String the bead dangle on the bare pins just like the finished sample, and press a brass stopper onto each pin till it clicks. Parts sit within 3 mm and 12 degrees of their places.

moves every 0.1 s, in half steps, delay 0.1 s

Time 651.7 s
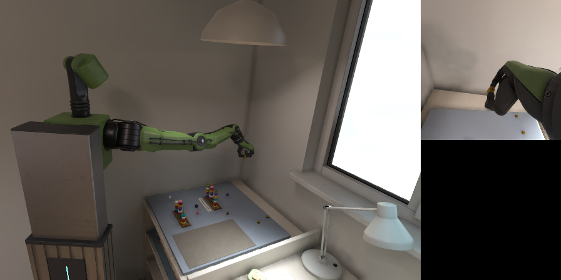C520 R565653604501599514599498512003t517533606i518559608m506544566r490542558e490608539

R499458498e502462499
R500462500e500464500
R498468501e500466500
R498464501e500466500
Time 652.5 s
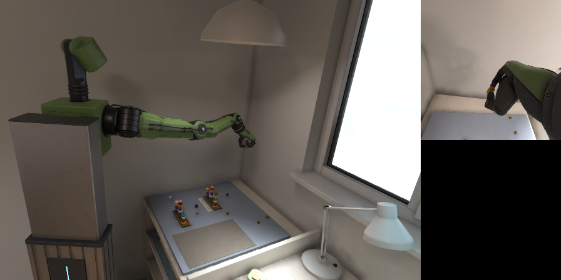C520 R565638604501599514599498512003t517533606i518559608m506544566r490542558e490594539

R500468500e499466498
R498464501e500466500
R497466499e499466498
R499464498e499464498
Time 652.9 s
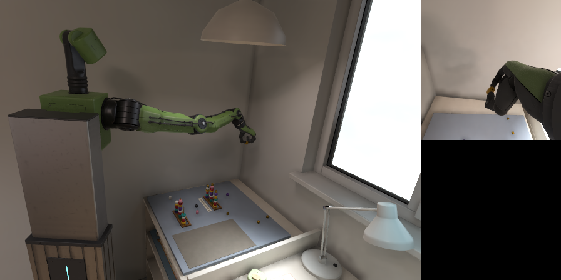C520 R565631604501599514599498512003t517533606i518559608m506544566r490542558e490587539

R500462500t501501500e500462500
R500462500e500464500
R500466500e500466500
R500466500e499468498
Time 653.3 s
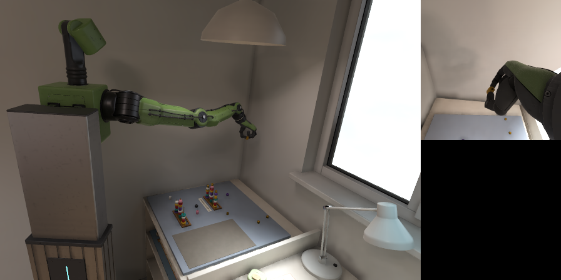C520 R565623604501599514599498512004t518533606i519559608m506544566r490542558e490579539

R500466500e499468498
R500468500e499468498
R499468498e499468498
R497466499e499468498
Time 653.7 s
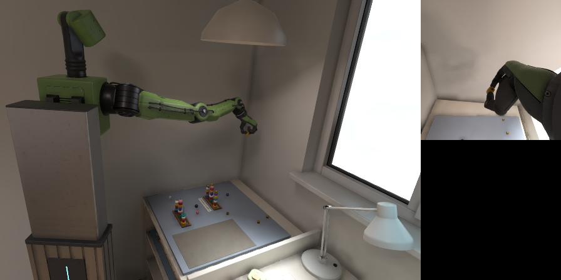C520 R565616604501599514599498512004t518533607i519559608m506544566r490542558e490572539

R498466501e499466498
R498466501e500466500
R500466500e500466500
R500468500e499468498
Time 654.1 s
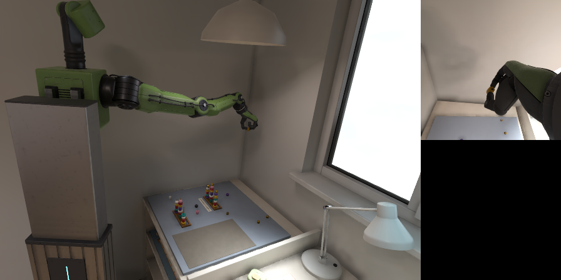C520 R565609604501599514599498512004t518533607i519559608m506544566r490542558e490565539

R500476500e499470498
R499488498e497478499
Re499490498
hold
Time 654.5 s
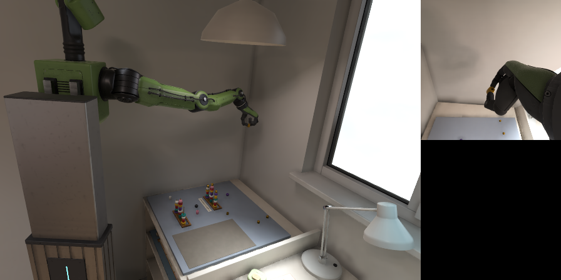C520 R565604604501599514599498512004t518533607i519559608m506544566r490542558e490559539

hold
hold
R503512498500496493500
R506530494497492485500t500503498
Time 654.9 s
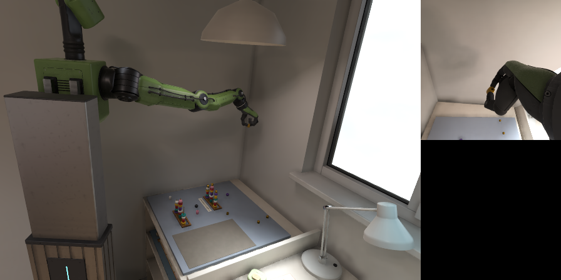C520 R565605604501599514599498512004t518533607i519559608m506544566r490542558e490559539

R508554490494486477500
R507566486494482473500
R500576483494478473500
R493578478493474476500
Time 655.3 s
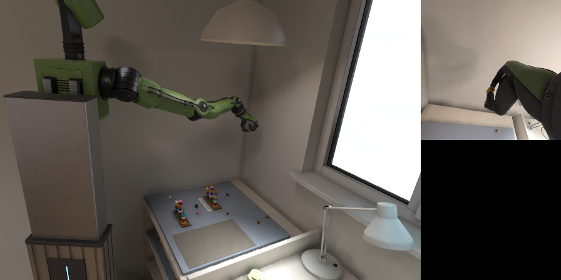C520 R567614602514598511596484521003t518533606i519559608m506544566r490542558e490570533

R483580478492472477500
R475580474491468480500
R463582470493468483500
R457584464494466487500
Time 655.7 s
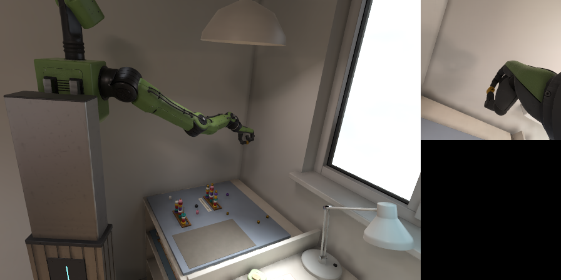C520 R564631597529595509586470541003t518533606i519559608m506544566r490542558e490584520

R449582460493466490500
R444580456493466493500
R437578453493468497500
R435576450493468500500
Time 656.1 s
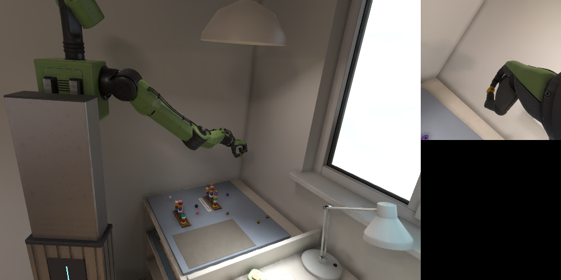C520 R555647589534593512571466562003t518533606i519559608m506544566r490542558e490592503

R431570445492470503500
R431566441492470503500
R429560437493472504500
R428556433493474507500
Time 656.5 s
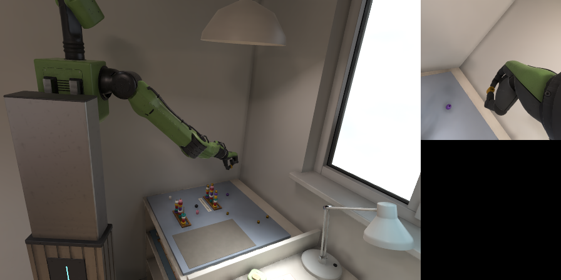C520 R541662578530594514556470578003t518533606i519559608m506544566r490542558e490595488

R427550431494476509500
R426546429493476512500
R426540427493478512500
R427536424495478513500
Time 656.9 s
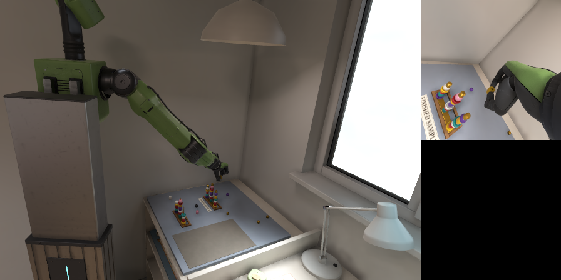C520 R526672565522596515542477588003t518533606i519559608m506544566r490542558e490594475

R426530422495480513500
R426526419493480514500
R427520421493482514500
R428516418494482516500
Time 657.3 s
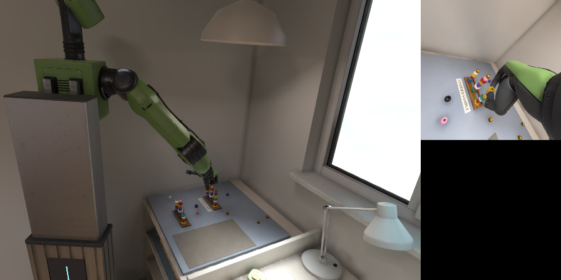C520 R511679549511599513530484594003t518533606i519559608m506544566r490542558e490590463

R428510418494484516500
R430506417493484519500
R431500419493486519500
R436498423494488516500
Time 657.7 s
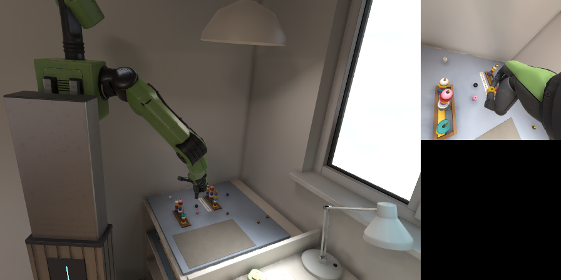C520 R496682533498600509520492598003t518533606i519559608m506544566r490542558e490585453

R450496440495490513500
R468494459497494509500
R483494478499496506500
R489496488499498503500
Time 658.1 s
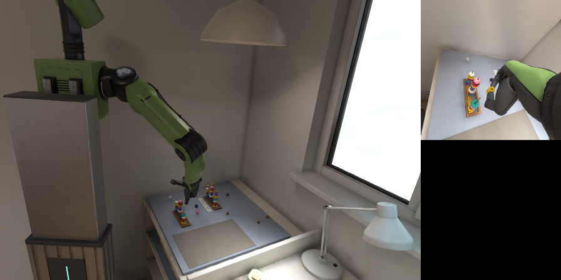C520 R484682520488599505513497599003t518533606i519559608m506544566r490542558e490579447

hold
hold
R502498499500500500500
hold
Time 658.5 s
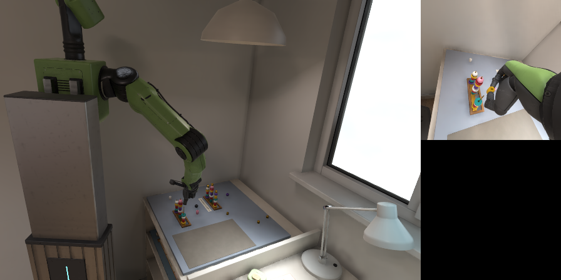C520 R483682518487599504512497599003t518533606i519559608m506544566r490542558e490578446

R500500500
hold
hold
hold
R493512500503504498500
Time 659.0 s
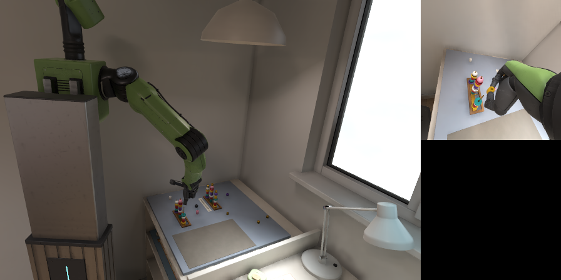C520 R483682518487599504512498599003t518533606i519559608m506544566r490542558e490578446

R487526499505506497500
R490528500503508498500
R497526499502510499500
R500532500499514498500
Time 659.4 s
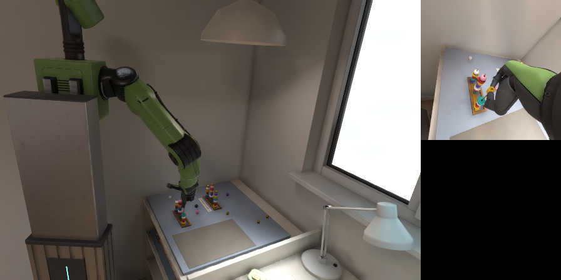C520 R482686518488599507517495599003t518533606i519559608m506544566r490542558e485583444

R500544500499516498500
R500550500500516500500
R500546500500514500500
R500530500500508500500
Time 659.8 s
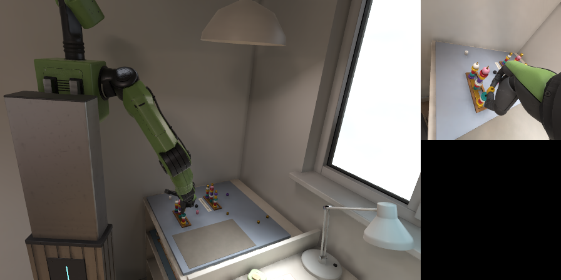C520 R482695518489599508527495596003t518533606i519559608m506544566r490542558e477592444

hold
hold
hold
Rt500501499i500498499
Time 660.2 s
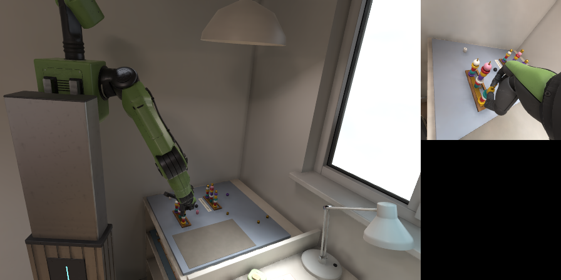C520 R482698518489599508529495595003t518533606i519559608m506544566r490542558e474595445

R497498499t501500500i500499500
R497496499t500498500i500501500
R500490500500498500500t500497501i500503500
R501472502500492500500t500496500i500504499
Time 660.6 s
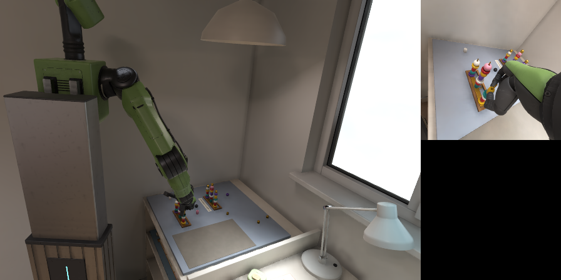C520 R482697518489599508529495596005t518532606i518560608m506544566r490542558e474595445

R502454503500486500500t499494500i499507499m500500502r500499502
R511444512501482497500t499496500i499506500m500499505r500499504
R524444525500482493500m500500505r500499505
R545462549500494490500m500500505r500499505
